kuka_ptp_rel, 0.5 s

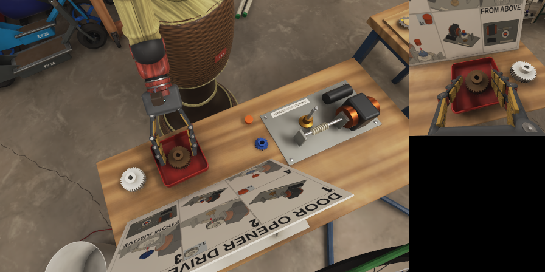R joints 57 2 63 110 154 44 3, 375 -373 35, 63 -41 -66, -54 -84 1, 75. Torso joints 264. Camera 601 -447 643, -31 24 -92, 73 68 -7

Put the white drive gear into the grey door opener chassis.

PTP_REL {A1 1.82, A2 -5.36, A3 -5.33, A4 5.94, A5 -6.39, A6 -4.52, A7 4.16}
GRIP(45.0)
